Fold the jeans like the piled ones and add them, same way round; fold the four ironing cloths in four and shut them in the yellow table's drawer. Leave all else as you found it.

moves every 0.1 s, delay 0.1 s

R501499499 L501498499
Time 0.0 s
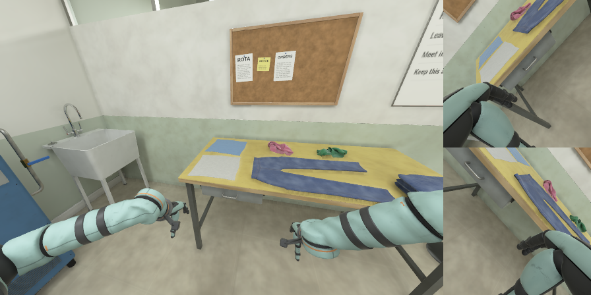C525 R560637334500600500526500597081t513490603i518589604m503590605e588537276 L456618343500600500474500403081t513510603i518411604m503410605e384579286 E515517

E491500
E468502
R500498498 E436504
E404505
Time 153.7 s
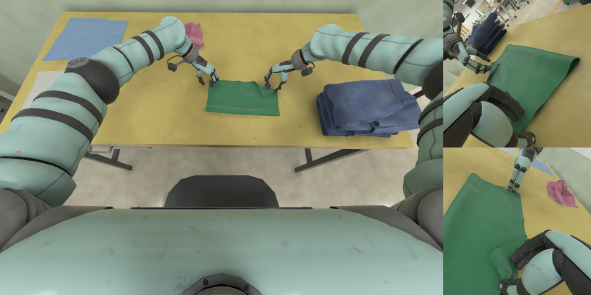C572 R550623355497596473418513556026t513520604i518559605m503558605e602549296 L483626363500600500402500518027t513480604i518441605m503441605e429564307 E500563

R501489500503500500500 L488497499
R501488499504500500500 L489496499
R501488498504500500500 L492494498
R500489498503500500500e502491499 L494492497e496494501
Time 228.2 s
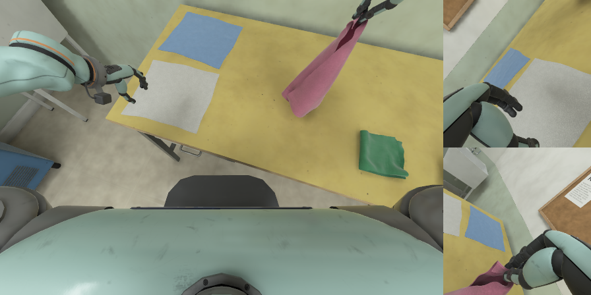C572 R568548336486597522448474582000t513532605i518542605m503539604e629520249 L435593324500600500458500409044t513489604i518433605m504433605e368531258 E500563

hold
hold
hold
hold
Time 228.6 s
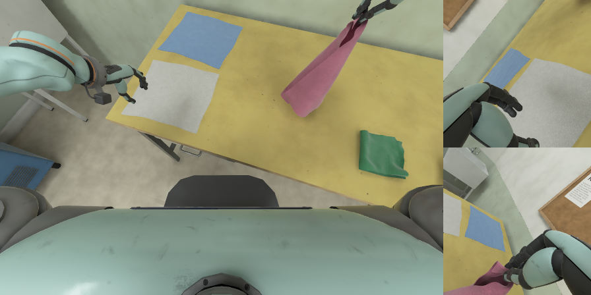C572 R568548337486597522448475582000t513532605i518542605m503539604e629520249 L435593324500600500458500409044t513489604i518433605m504433605e368531258 E500563

hold
hold
hold
hold
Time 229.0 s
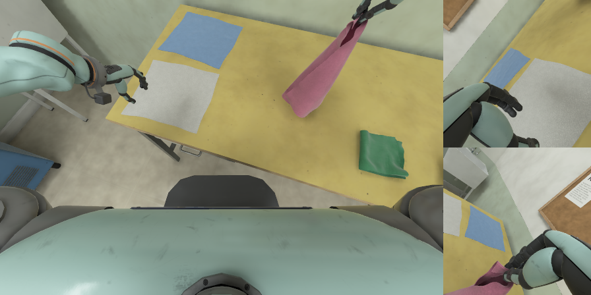C572 R568548336486597522448475582000t513532605i518542605m503539604e629520249 L435593324500600500458500409044t513489604i518433605m504433605e368531258 E500563

hold
hold
hold
hold
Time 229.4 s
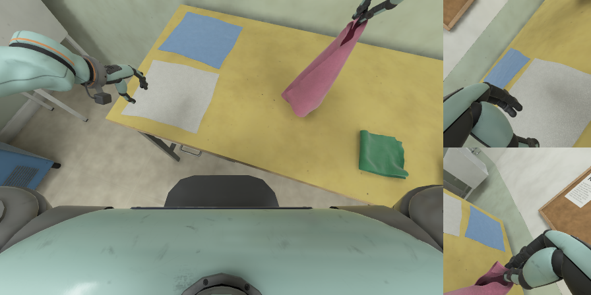C572 R568548337486597522448475582000t513532605i518542605m503539604e629520249 L435593324500600500458500409044t513489604i518433605m504433605e368531258 E500563

hold
hold
hold
hold
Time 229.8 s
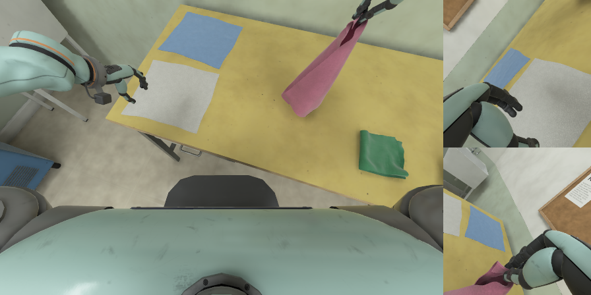C572 R568548337486597522448475582000t513532605i518542605m503539604e629520249 L435593324500600500458500409044t513489604i518433605m504433605e368531258 E500563

hold
hold
hold
hold
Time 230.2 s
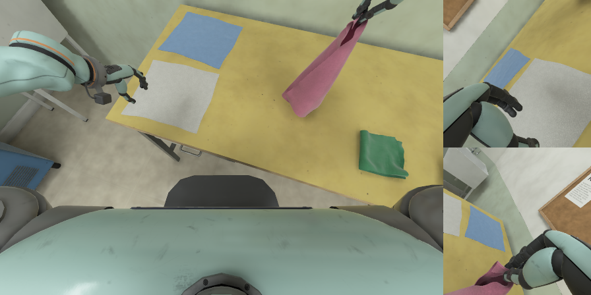C572 R568548337486597522448475582000t513532605i518542605m503539604e629520249 L435593324500600500458500409044t513489604i518433605m504433605e368531258 E500563

hold
hold
hold
hold
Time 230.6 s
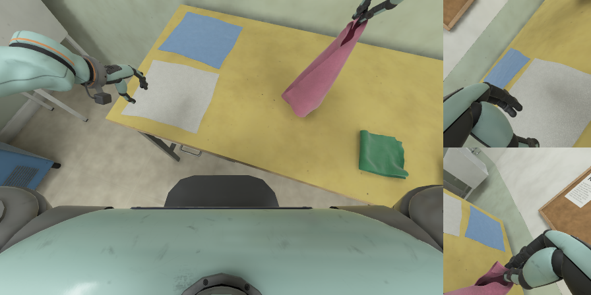C572 R568548337486597522448475582000t513532605i518542605m503539604e629520249 L435593324500600500458500409044t513489604i518433605m504433605e368531258 E500563

hold
hold
L511499499498501496500t500494500i500506500m500505500
L523499498496503493500t500489500i500511500m500511500
L528498499495503491500t500492500i500505500m500502500
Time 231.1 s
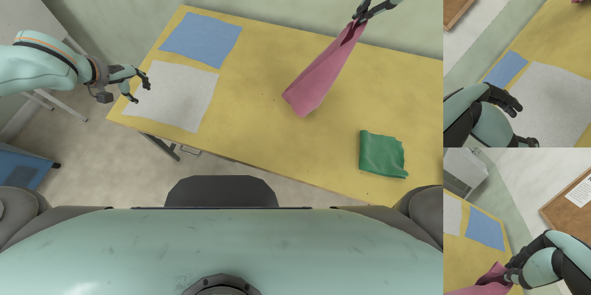C572 R568548337486597522448475582000t513532605i518542605m503539604e629520249 L439593324504600498457500410039t513487604i518435605m504435605e369532259 E500563

L531498500495503490500t500499500m500501500
L533499500494504489500t500498500i500503500m500503500
L535499500494504488500t500493499i500507499m500504500
L538499500494504488500t502479494i499515496m500508498
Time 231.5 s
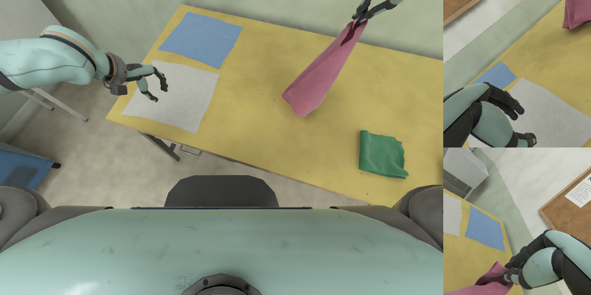C572 R568548336486597522448475582000t513532605i518542605m503539604e629520249 L453593324519598488452499412028t513481604i518441605m504440605e371537268 E500563

L539499502493503487500t500498500i500501500m500503500
L540499503493503487500t500494498i500504499m500503499
L542499504493503487500t499509503i501493502m500499501
L543499504493502487500i500496501
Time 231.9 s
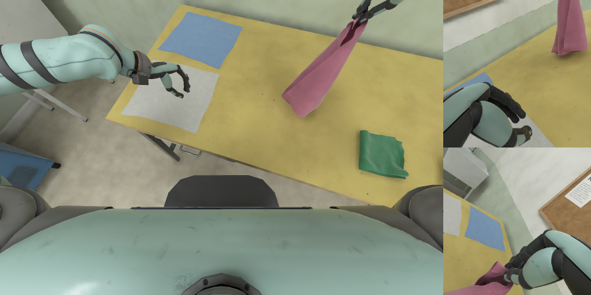C572 R568548336486597522448475582000t513532605i518542605m503539604e629520248 L472593325536590477447499415013t513472603i518448604m504444604e377545279 E500563

L543500505493501487500
L543501506493500487500
L543501507493500487500
L543503509493500487500
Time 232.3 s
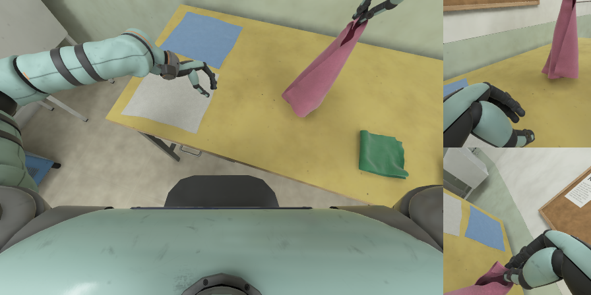C572 R568548336486597522448475582000t513532605i518542605m503539604e629520248 L492593327552578466445499416021t513477605i518444605m504443605e388555289 E500563

L542505510493499488500
L541506510493499489500
L540507511494500489500
L538508512494499489500
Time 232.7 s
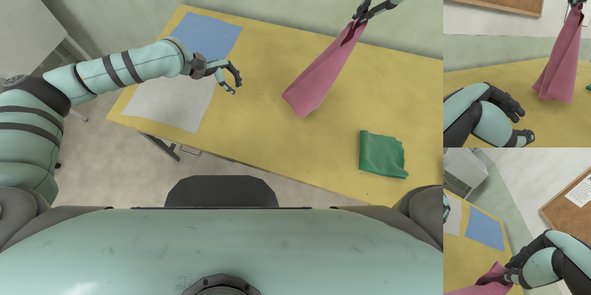C572 R568548336486597522448475582000t513532605i518542605m503539604e628520248 L511595332564563457445499416021t513478605i518444605m504443605e402565297 E500563

L537508512494499490500
L535508512495499490500
L533509512495499491500
L531509512495499492500
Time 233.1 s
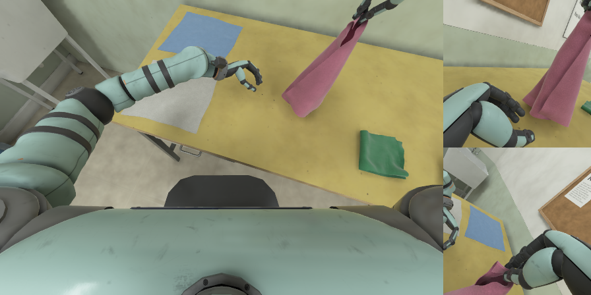C572 R568548336486597522448475582000t513532605i518542605m503539604e628520248 L528599337573548452445500416021t513478605i518444605m504443605e419577299 E500563

L529508512496499492500
L526508512496499493500
L523507510496499494500
L513504506
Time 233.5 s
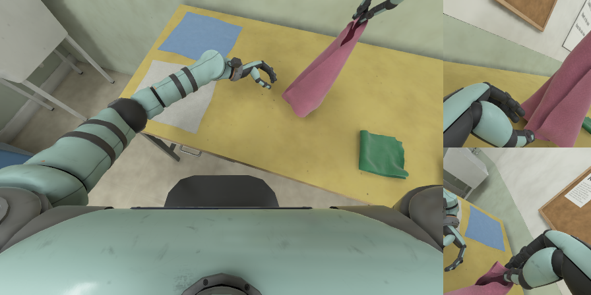C572 R568548336486597522448475582000t513532605i518542605m503539604e628520248 L541602343578536449445500416021t513478605i518444605m504443605e437585298 E500563

hold
hold
hold
hold
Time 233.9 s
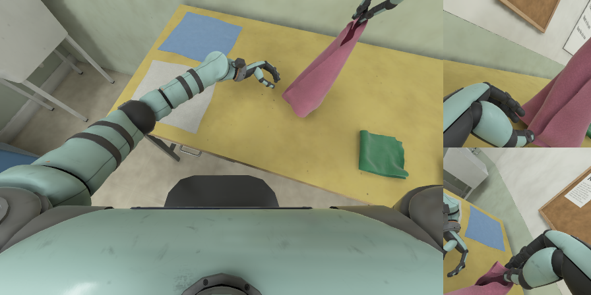C572 R568548336486597522448474582000t513532605i518542605m503539604e628520248 L544603344579534449446500416021t513478605i518444605m504443605e442586297 E500563

hold
hold
L498498499
hold
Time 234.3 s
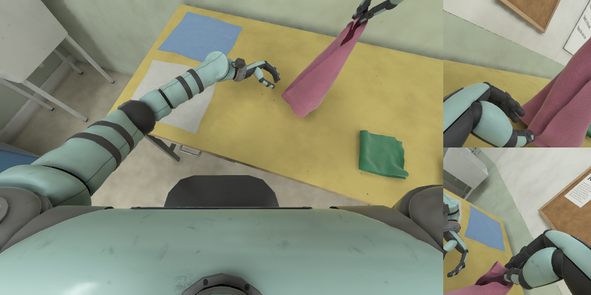C572 R568548336486597522448474582000t513532605i518542605m503539604e628520248 L544603344579534449446500416021t513478605i518444605m504443605e442586297 E500563

hold
hold
hold
hold
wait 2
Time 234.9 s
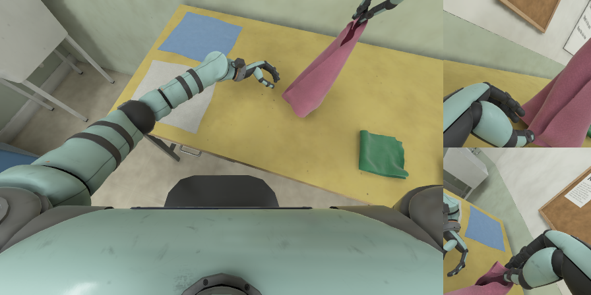C572 R568548336486597522448474582000t513532605i518542605m503539604e628520248 L543603344579534449446500416021t513478605i518444605m504443605e442586297 E500563

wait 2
L500499496t500504500i500496500m500496500
L502500493t500507500i500493500m500493500
L503501491
L504502491
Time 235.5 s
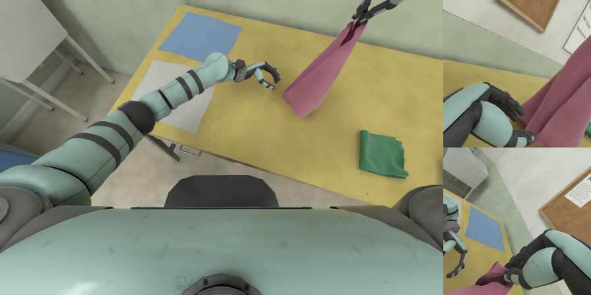C572 R568548336486597522448474582000t513532605i518542605m503539604e628520248 L544604343579534449446500416027t513480605i518440605m504440605e442586297 E500563

L506502491
L507502491
L508503492
L509502494
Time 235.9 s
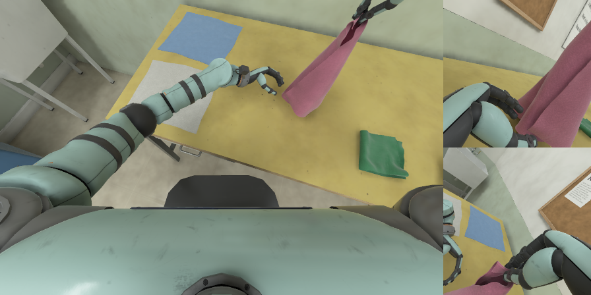C572 R568548336486597522448474582000t513532605i518542605m503539604e628520248 L547606340579534449446500416035t512484605i518437605m504437605e442587296 E500563

L509502495
L510502495
L510501496
L510501498
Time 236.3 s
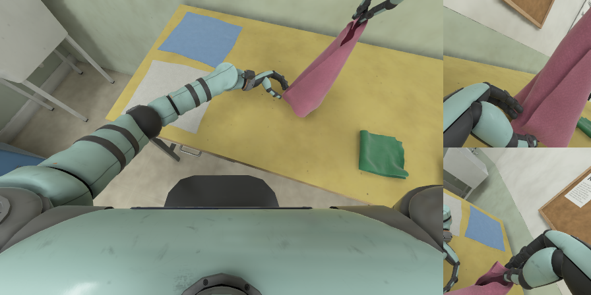C572 R568548336486597522448474582000t513532605i518542605m503539604e628520248 L552607338579534449446500416035t512484605i518437605m504437605e446588295 E500563

L509501498
L509501498
L508500499
L506499499
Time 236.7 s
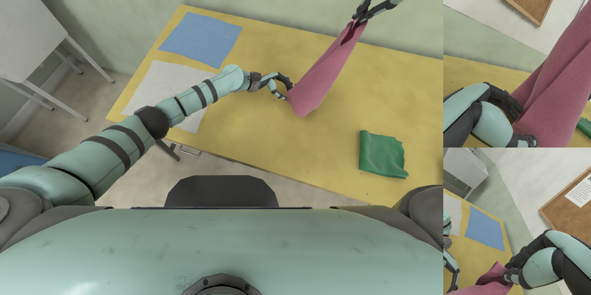C572 R568548336486597522448474582000t513532605i518542605m503539604e628520248 L556609337579534449446500416035t512484605i518437605m504437605e452588294 E500563

L503499499
hold
L499498499
hold
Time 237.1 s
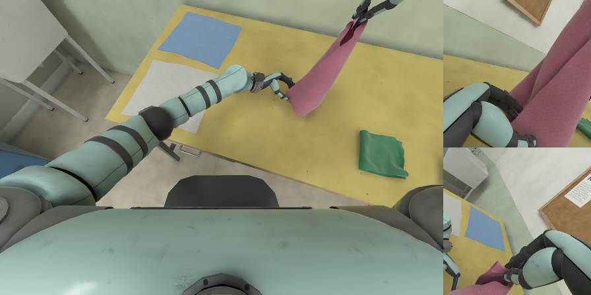C572 R568548336486597522448474582000t513532605i518542605m503539604e628520248 L558609337579534449446500416035t512484605i518437605m504437605e454587294 E500563

hold
hold
hold
Lt500495500i500503500m500503500
L499498498t500493500i500505500m500505500
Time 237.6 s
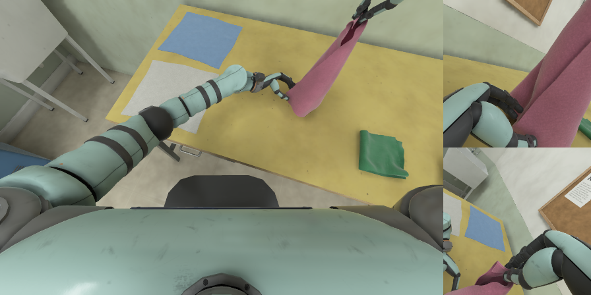C572 R568548336486597522448474582000t513532605i518542605m503539604e628520248 L558609337579534449446500416035t512484605i518437605m504437605e454587294 E500563

hold
L499498497t500494500i500505500m500505500
Lt500495500i500505500m500505500
Lt500496500i500505500
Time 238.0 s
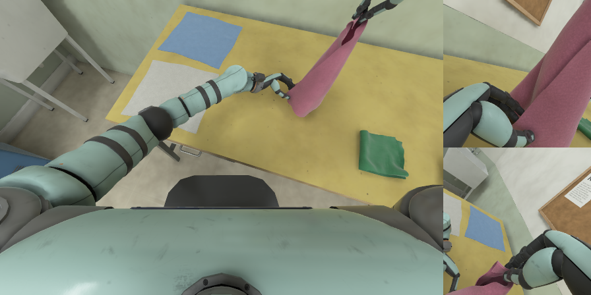C572 R568548336486597522448474582000t513532605i518542605m503539604e628520248 L558609337579534449446500416022t513477605i518442605m504442605e454588294 E500563

L499498498t500495500i500505500m500505500
L499498497t500495500i500505500m500505500
Lt500495500i500505500
L499498497t500495500i500505500m500505500
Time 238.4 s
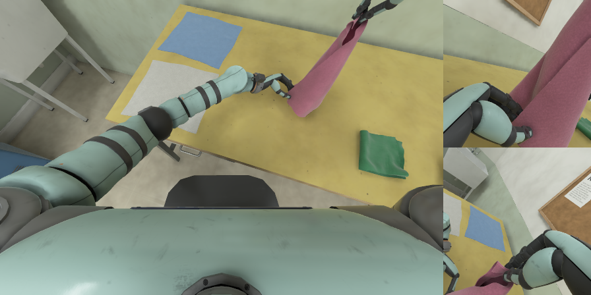C572 R568548336486597522448474582000t513532605i518542605m503539604e628520248 L558609336579534449446500416011t513472605i518448605m504448605e453588294 E500563

Lt500495500i500505500m500505500
Lt500495500i500505500m500505500
Lt500494500i500506500m500505500
Lt500494500i500506500m500505500
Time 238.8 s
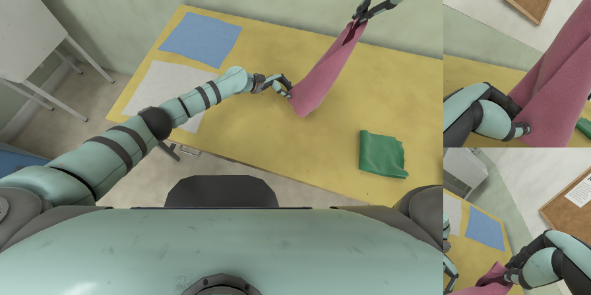C572 R568548336486597522448474582000t513532605i518542605m503539604e628520248 L558609336579534449446500416000t513466605i518454606m504453605e453588294 E500563

Lt500493499i500507498m500505500
Li500508498m500505500
Lt500496499i500504499m500506500
Lt501480493i498512495m500505497
